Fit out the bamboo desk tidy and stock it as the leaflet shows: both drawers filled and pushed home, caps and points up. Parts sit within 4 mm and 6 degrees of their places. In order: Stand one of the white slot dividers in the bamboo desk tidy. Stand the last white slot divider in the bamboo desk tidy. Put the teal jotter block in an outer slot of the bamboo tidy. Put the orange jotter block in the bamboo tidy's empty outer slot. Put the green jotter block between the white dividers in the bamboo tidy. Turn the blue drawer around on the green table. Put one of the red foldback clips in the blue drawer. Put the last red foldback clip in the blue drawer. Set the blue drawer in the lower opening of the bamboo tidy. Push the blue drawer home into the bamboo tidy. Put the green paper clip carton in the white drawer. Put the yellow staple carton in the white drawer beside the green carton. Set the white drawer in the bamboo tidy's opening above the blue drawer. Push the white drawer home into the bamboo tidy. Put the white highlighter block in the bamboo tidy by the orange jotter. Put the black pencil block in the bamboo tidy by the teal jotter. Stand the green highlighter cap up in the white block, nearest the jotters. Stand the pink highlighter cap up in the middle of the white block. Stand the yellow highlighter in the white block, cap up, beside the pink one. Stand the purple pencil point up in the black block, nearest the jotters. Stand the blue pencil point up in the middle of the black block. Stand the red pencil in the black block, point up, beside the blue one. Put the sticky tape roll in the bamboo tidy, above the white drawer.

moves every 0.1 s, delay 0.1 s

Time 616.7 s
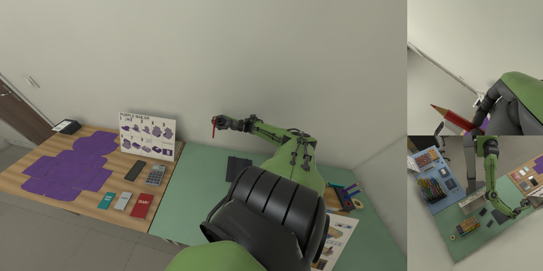C546 R508614382414501449449498586000t517535606i519555609m507544564r490542557e573585322 E451546

R499500500500500501500
hold
Rt501503499i500496497
B500500496
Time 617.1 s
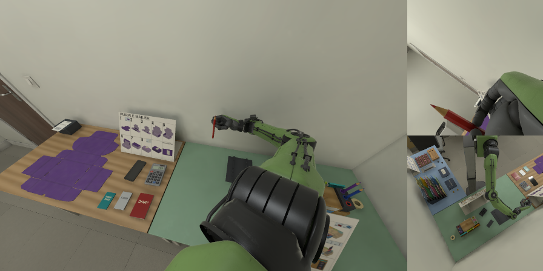C546 R508614382414500449449498586000t517535606i519555609m507544564r490542557e573585322 E451546

B500500488
B500500477
R502500500 B500500468
B500500460
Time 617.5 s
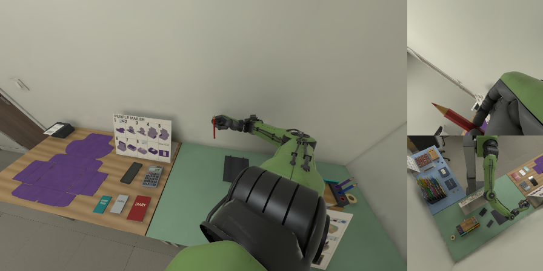C546 R508614382414500449449498586000t518535606i519555608m507544564r490542557e572585322 E451546

B500500453
B500500445
R500500500 B500500439
R501500500 B500500433
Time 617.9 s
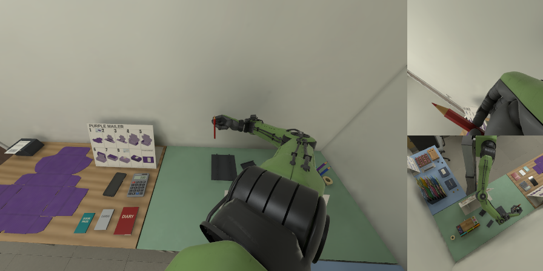C546 R508614382414500449449498586000t518535606i519555608m507544564r490542557e571585323 E451546

B500500428
B500500425
B500500422
R500500499 B500500420
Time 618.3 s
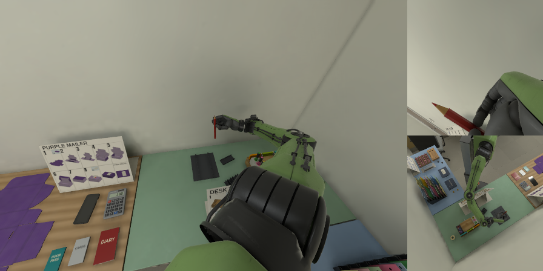C546 R508614382414500449449498586000t518535606i519555608m507544564r490542557e570585323 E451546

B500500419
B500500420
B500500421
B500500424
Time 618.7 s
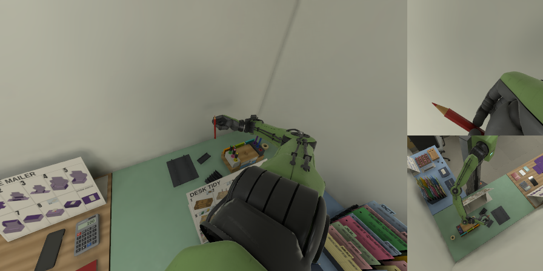C546 R509614382414500449449498586000t518535606i519555608m507544564r490542557e573585321 E451546

B500500427
B500500432
B500500437
B500500444
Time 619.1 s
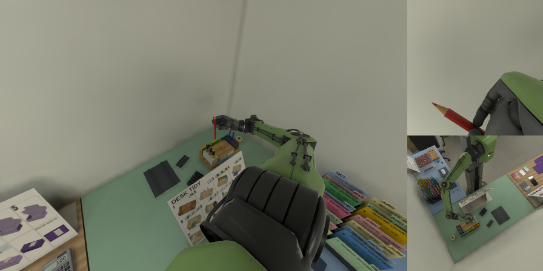C546 R509614382414500449449498586000t518535606i519555608m507544564r490542557e571585323 E451546

B500500451
R498500500 B500500459
B500500467
B500500475
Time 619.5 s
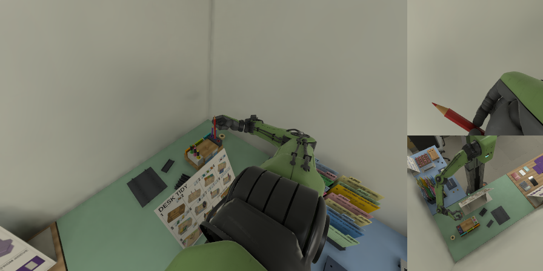C546 R508614382414500449449498586000t518535606i519555608m507544564r490542557e572585322 E451546

B500500484
R498499500
hold
hold
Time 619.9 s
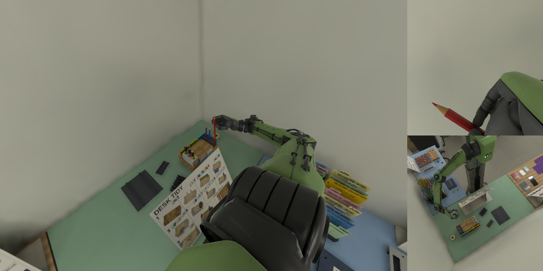C546 R508614382414500449449498586000t518535606i519555608m507544564r490542557e573585322 E451546

hold
hold
hold
R500504509500505500500
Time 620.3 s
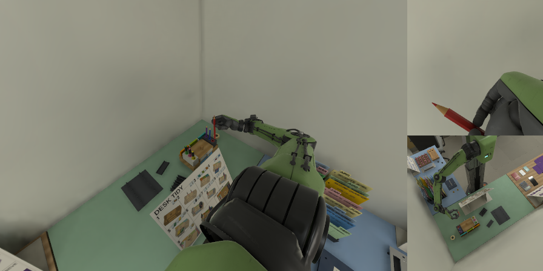C546 R508614382414500449449498586000t518535606i519555608m507544564r490542557e573585322 E451546

R499508521500512500500
R501513533499518499500
R503518541498523499500
R506522544497525500500
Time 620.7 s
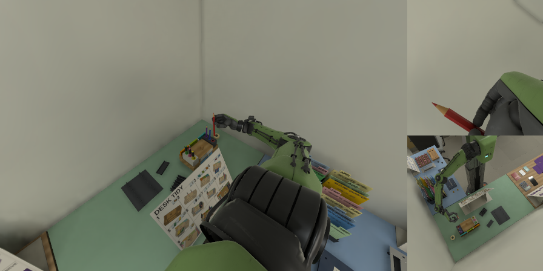C546 R508617391407500464464498593000t518535606i519555608m507544564r490542557e571589321 E451546

R507523542496525500500
R506520532495520499500
R504514521496513499500
R502507511498507500500
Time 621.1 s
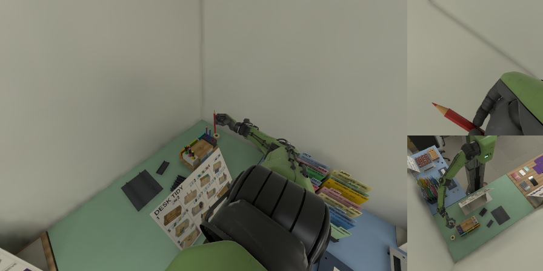C546 R510626409400499496496504600000t518535606i519555608m507544564r490542557e565596321 E451546

hold
hold
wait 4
R501500500
hold
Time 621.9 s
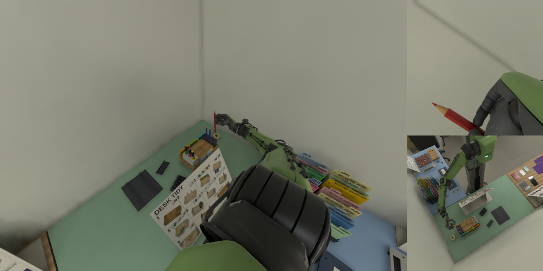C546 R511628412400499502502506600000t518535606i519555608m507544564r490542557e563597321 E451546

hold
hold
R500502500
R500508500e500508500
R499516500e500516500
